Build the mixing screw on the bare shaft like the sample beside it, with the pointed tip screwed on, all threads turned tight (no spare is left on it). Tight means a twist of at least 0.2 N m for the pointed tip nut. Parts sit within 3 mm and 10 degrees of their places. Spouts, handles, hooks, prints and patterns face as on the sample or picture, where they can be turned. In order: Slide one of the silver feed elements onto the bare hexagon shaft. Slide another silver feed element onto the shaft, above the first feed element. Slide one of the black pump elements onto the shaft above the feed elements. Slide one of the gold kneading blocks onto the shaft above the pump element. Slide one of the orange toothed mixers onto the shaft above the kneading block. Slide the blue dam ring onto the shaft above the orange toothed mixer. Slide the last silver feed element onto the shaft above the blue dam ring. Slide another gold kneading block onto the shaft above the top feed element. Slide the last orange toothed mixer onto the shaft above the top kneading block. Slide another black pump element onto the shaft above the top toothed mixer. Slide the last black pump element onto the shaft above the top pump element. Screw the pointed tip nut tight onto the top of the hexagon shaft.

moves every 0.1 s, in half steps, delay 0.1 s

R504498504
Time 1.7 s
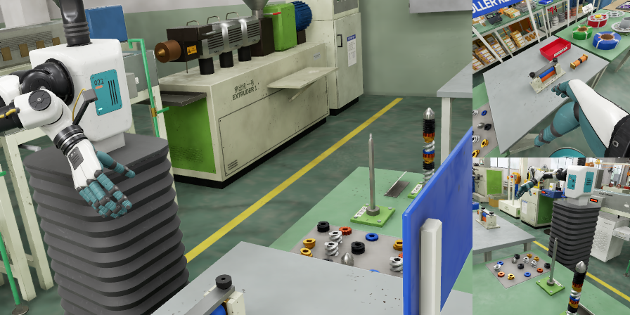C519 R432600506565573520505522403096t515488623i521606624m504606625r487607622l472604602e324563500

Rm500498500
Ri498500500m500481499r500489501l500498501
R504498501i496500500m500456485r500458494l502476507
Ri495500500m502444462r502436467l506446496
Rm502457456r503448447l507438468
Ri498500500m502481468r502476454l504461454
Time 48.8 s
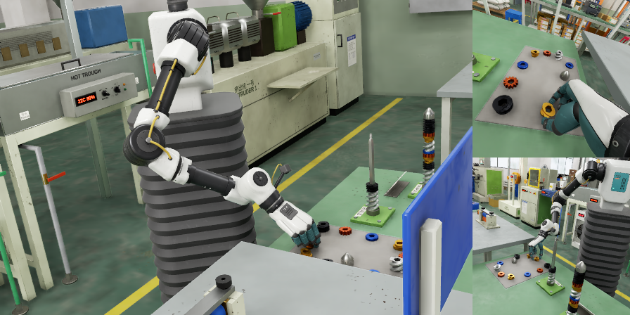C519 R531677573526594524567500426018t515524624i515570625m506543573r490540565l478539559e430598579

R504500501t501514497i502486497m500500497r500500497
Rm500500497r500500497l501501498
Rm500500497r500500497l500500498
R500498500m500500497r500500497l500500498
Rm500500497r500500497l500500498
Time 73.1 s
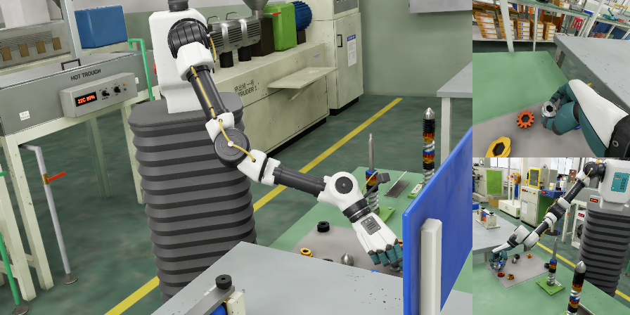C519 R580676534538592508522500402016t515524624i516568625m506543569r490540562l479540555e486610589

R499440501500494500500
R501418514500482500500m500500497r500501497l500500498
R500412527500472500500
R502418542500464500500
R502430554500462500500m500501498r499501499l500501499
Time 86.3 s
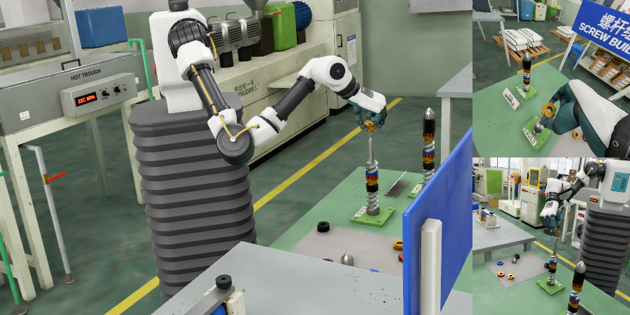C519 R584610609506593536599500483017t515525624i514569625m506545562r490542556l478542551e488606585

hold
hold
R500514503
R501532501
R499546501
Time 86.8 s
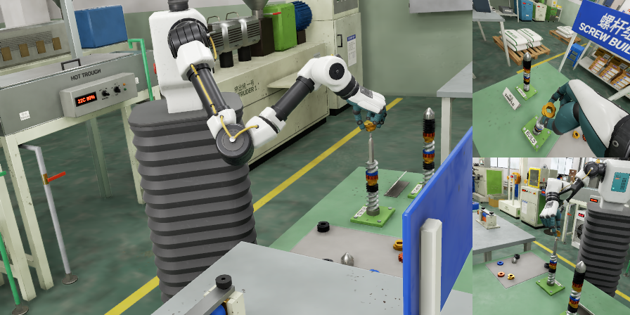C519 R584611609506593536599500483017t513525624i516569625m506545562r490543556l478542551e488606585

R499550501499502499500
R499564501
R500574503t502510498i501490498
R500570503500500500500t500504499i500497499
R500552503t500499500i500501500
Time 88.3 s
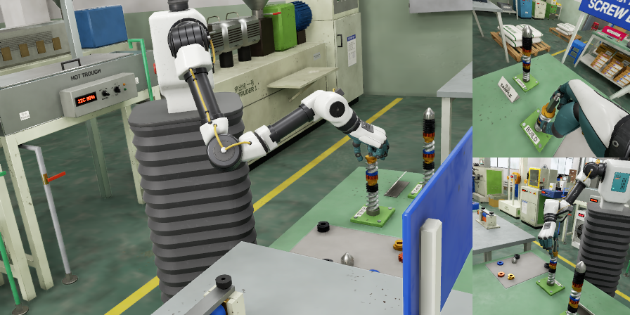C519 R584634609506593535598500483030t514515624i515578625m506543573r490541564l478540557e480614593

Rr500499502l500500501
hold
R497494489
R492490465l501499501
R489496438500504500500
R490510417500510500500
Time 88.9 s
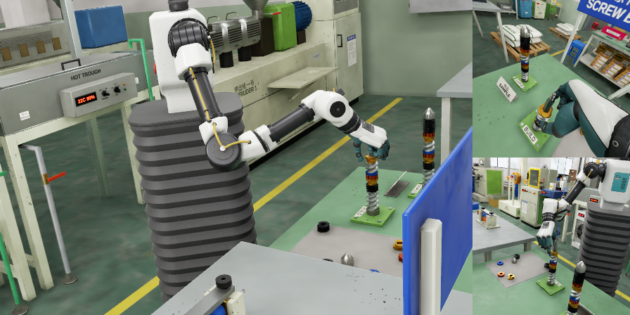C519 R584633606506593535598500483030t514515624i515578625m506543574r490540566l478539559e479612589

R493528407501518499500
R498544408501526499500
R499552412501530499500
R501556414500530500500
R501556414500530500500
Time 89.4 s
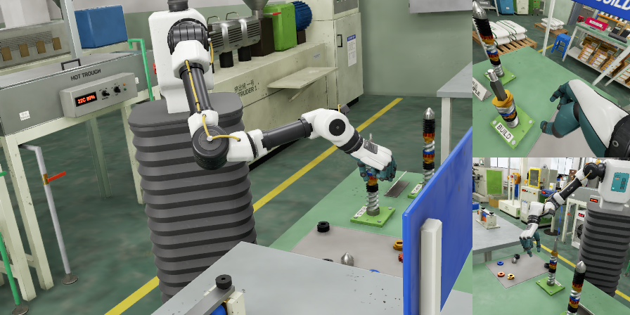C519 R583642583512593535594500466030t514515624i515578625m506543574r490540567l479539559e473603575

R501556414501530499500
R501556414501530499500
R501556414499530499500
R501556414499530499500
R502554415499530499500
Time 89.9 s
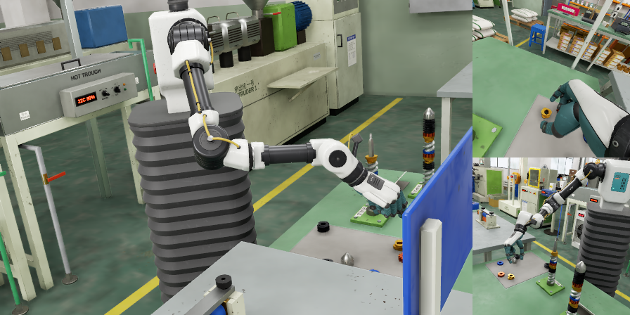C519 R583657559522592532582500443030t514515624i515578625m506543574r490540567l479539559e474603576

R501548425500528500500
R501538443500522500500
R500522465499514499500
hold
R499498499
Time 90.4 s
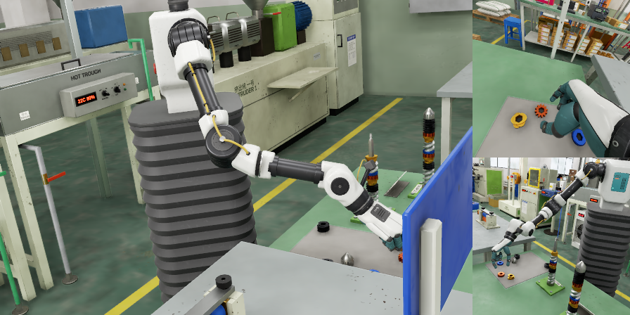C519 R584669541528592527568500427030t514515624i515578625m506543574r490540567l479539559e482605580

hold
hold
hold
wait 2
R512512508
R525528515
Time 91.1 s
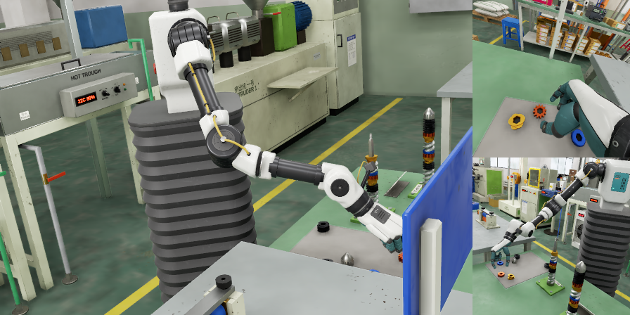C519 R584669541529592526568500427030t514515624i515578625m506543574r490540567l479539559e482605580

R523538516
R512538511t500506500i500494500
R503524508t500512500i500488500
R503506506t500502500i500497500
Rt501506499i501496499m500500499r500501499l500500499
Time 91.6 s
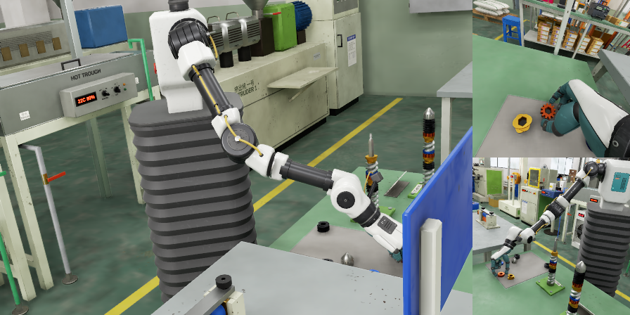C519 R588678543529592526568500427022t514520625i515570625m506543574r490540567l479539559e492606587

Rt501512498i501491498m500500497r500500497l500500498
Rt502517497i502486497l501500497
Rm500500497r500500497
R499492501t501515497m500500497r500500497l501501497
R499470501i501488497m500500497r500500497
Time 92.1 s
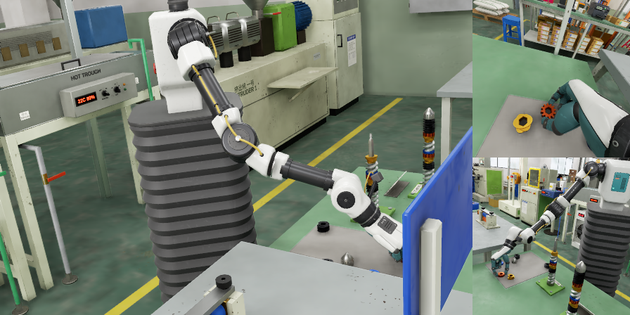C519 R589678544529592526568500427017t515523624i516568625m506543571r491540563l479539557e492606588

R499442504500502500500t501512498i501490498m500500497r500500497l500500498
R498416517t500507499i500494499m500500497r500500497l500500498
R494404533500504500500i500495499m500500497l500500498
R494402551500506500500t500508498i500492498m500500497r499501498l500501498
R493410564500508500500t501509498i501491498m500500497r499501498
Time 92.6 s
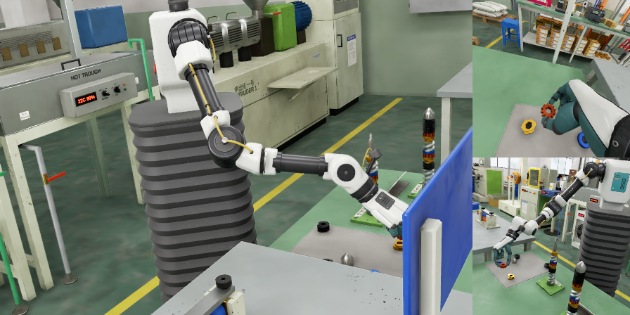C519 R588659549529592525565500424017t515524624i515569625m506544566r490540559l479540553e480605580

R494414571501508499500t501511498i502489498m500501498l500501499
R496416572501506499500t501512497i502488497r500501498l500501499
R496414575500506500500t501514497i502487497m500501499
R495416577501506501500r500501499l500501499
R494418574501506501500r500502499
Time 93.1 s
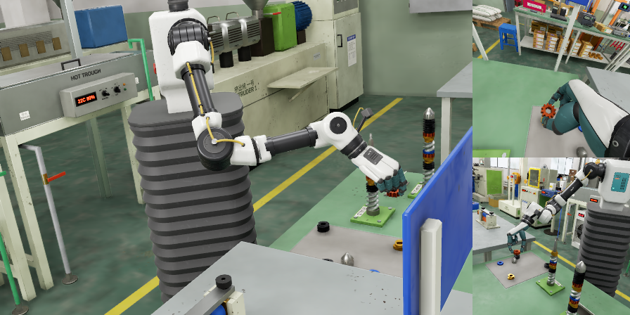C519 R587639566531592523561499420017t515524624i516568625m506545563r490541557l478541551e476606579

R496418572501506501500
R496416575500508500500
R496416578500508500500
R495420579500506500500
R496430584501506501500
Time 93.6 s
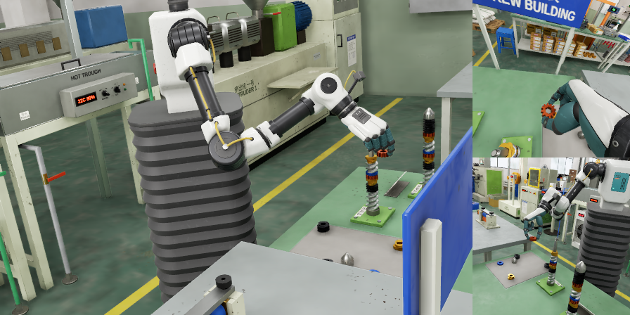C519 R585617586533592521554499416017t515524624i516568625m506545563r490543556l478542551e485613594

R495450594501506501500
R494470598
R494488587499502501500
R495496564
R496500534
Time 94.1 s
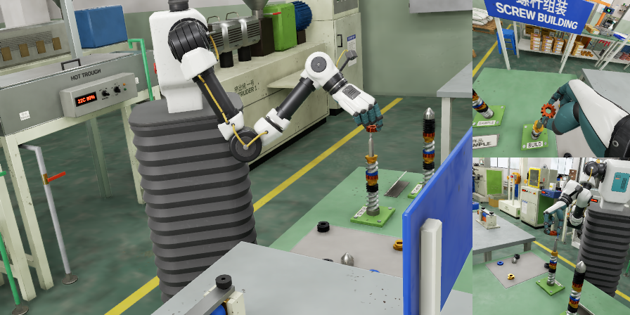C519 R584610606533592520551500414017t515524624i516568625m506545563r490543556l478542551e494618621

R498500511
hold
hold
R499510504500498500500
R499526504
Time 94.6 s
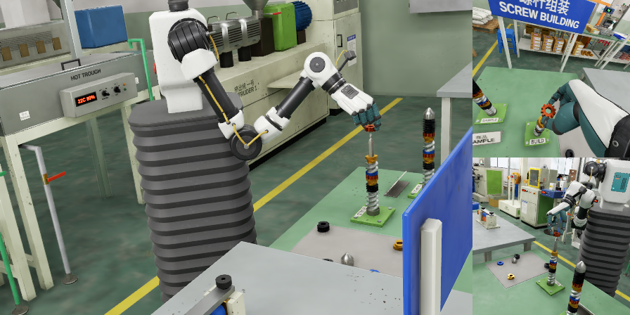C519 R584610608533592520551500414017t515524624i516568625m506545563r490543556l478542551e495618628

R499538504500498500500
R499542501
R499550501t500511497i501489497
R499558501t500507499i500493499
R499552501t500502500i500498500
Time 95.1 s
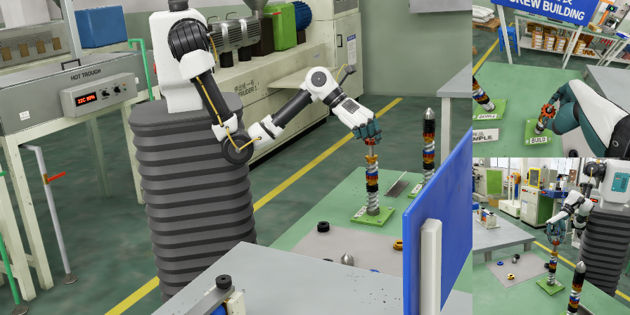C519 R584622609533592520553500415018t514524624i515568625m506545563r490543556l478542551e488621627

R499540501t500499500i500501500
R497522503t501498500i501503500
Rt501496500i501505500
Rt501492500i500509500m500499505r500500503l500498504
Rt500494500i499506500m500498507r500499504l500499503
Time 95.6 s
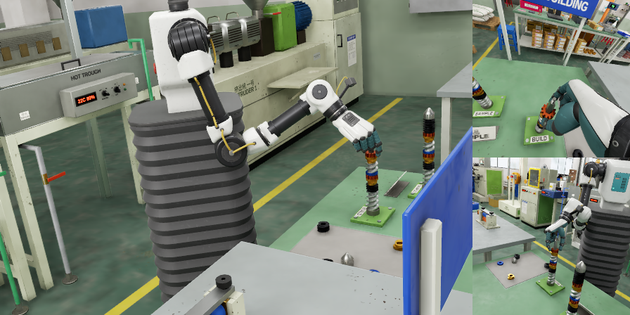C519 R584630609533592520553500415023t515520625i516573625m506545563r490543556l478542551e483622627

Rm500498508r500498507l501498506
R497496500m500500506
R480492489m500501504r500500503l500500503
R459492476r500500502l500500502
R436506469500504500500m500500502r500500502l500500502
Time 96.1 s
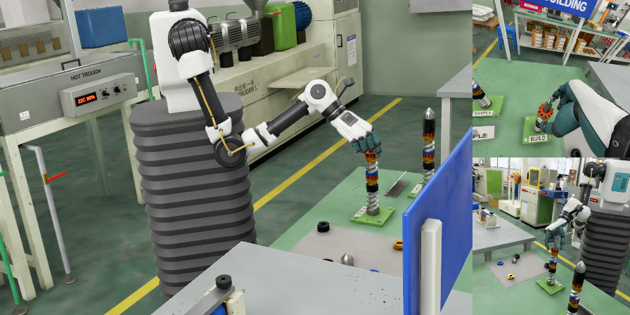C519 R580629606533592520553500415030t515515625i515577625m506544573r490541563l478540558e480623624

R425526469500510500500
R423548475499514501500
R429564483499516501500r500499501
R431574486500518503500
R433576487500518503500
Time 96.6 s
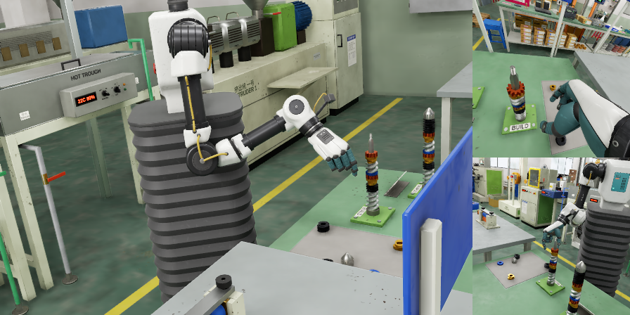C519 R563640600534592517543500410030t515515625i515577625m506543574r490541566l479539559e462624618

R434574486499518501500
R431576486497518503500
R434574486497518503500
R439570487500518503500
R449556491500516503500
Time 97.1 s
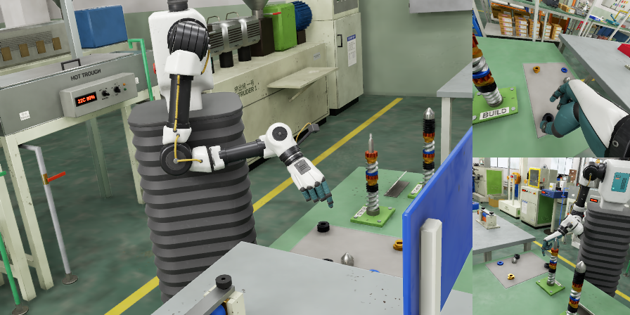C519 R546660596534593510528500404030t515515625i515577625m506543574r490540566l479539559e443622619

R463540493499510501500
R483520498
R494508500500502500500
R501498501
hold
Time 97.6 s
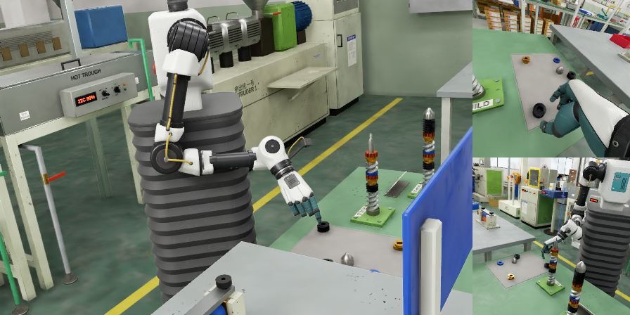C519 R539668594535593508522500402030t515515625i515577625m506543574r490540566l479539559e436620619

hold
hold
R503498503
R504498501
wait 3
R517514502
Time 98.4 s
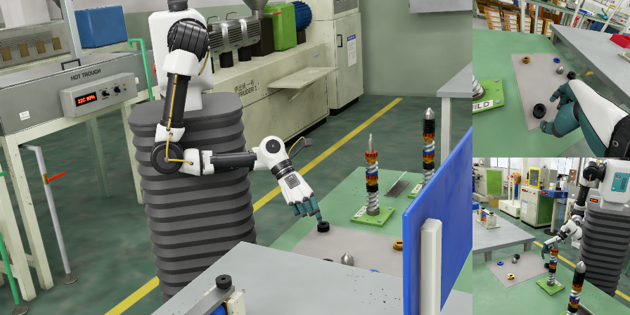C519 R539668594535593508522500402030t515515625i515577625m506543574r490540566l479539559e437620619

R531532502499500501500
R527542500
R514538502t500506500i500494500
R506524503t500502500i500498500
R506508503t501507499i501493499m500500499r500500499
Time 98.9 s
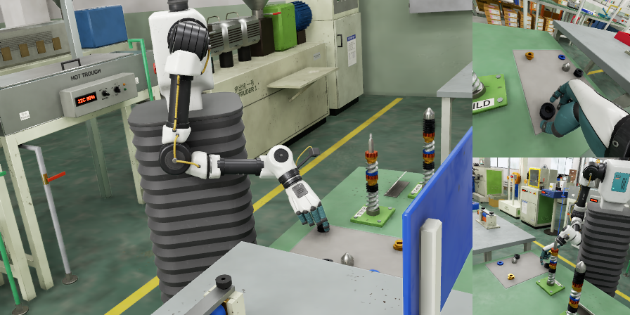C519 R544677594534594508522500402027t515518625i515575625m506543574r490540566l479539559e442622621

Rt500505500i500495500m500501500r499500500
hold
Rt500503500i500497500r500500501
Rt500504500i500495500
Rt500503499i500496499
Rt500508498i501491498m500500497r500501498l500500498
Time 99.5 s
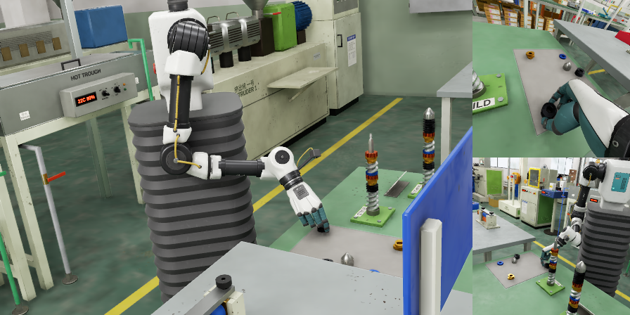C519 R544677594534594508522500402019t515523624i515570625m506544574r490540566l478539559e443622621

Rt501514496i502486496r500500497l501500497
Rm500500497
Rt501514497m500500497r500500497l501501498
Rm500500497r500500497l501500498
Rm500500497l500500498
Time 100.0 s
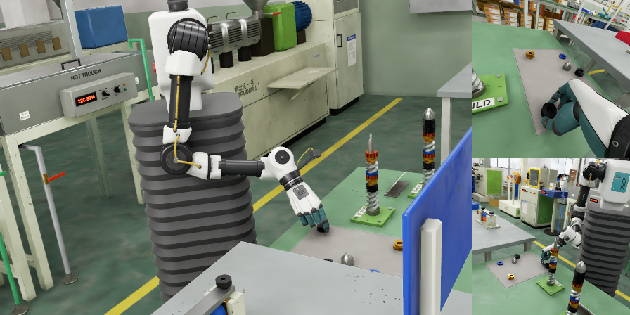C519 R544677594534594507522500402017t515524624i515568625m507544570r490540563l479540556e443622621

Ri502486497m500500497r500500497l500500498
hold
R501496501500498500500m500500497r500501497l500501498
R501492501500490500500
R501488501500482500500t502514497m500500497r500501498l500501498
R500490500500472500500
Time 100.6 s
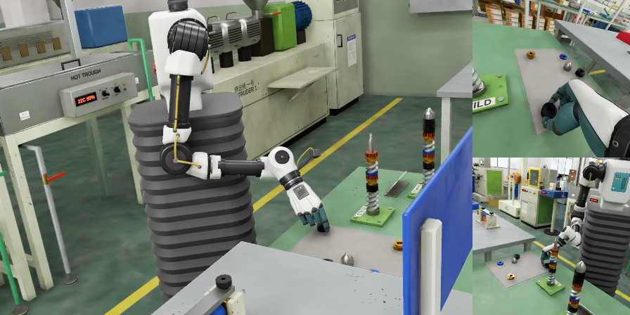C519 R545676594534594509526500403017t515524624i516568625m507544565r490541558l479541553e442621619

R500494500500464500500
R501498499500460500500m500501499r499501499l500501499
R503498500500458500500
R503496500500458500500
R503496500500460500500r500501499
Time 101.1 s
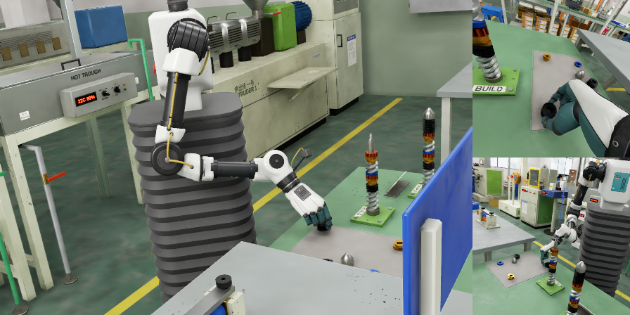C519 R545676594529594519553500415017t515524624i516568625m507545563r490542557l478542551e438618610

R503496500500460500500
R503498500500460500500
R503498500500460500500
R501498499500460500500
R503496500500460500500
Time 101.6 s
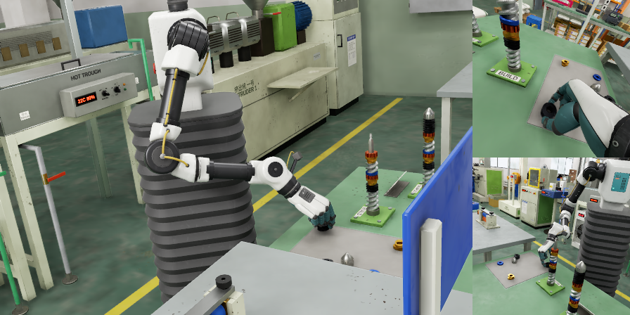C519 R545676594520594529582500443017t515524624i516568626m507545563r490543556l478542551e437612594

R503496500500460500500
R504496501500460500500
R503496500500458500500
R504496501500458500500
R504498501500460500500
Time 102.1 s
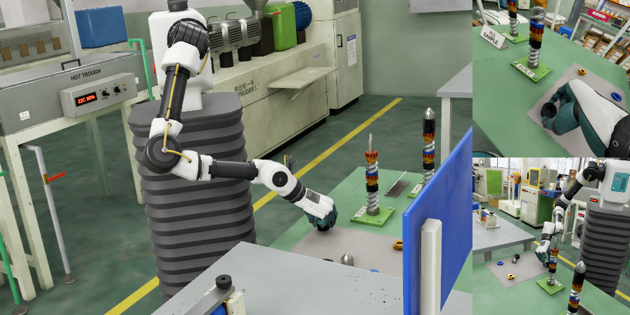C519 R545676594510594534596500473017t515524624i516568626m507545563r490543556l478542551e440606584

R504498501500460500500
R501498501500462500500t502510498i501490497
R501500501500468500500t500503499i500496499
R503504503500476500500t500499500i500501500
R502504504t499497500i500503500
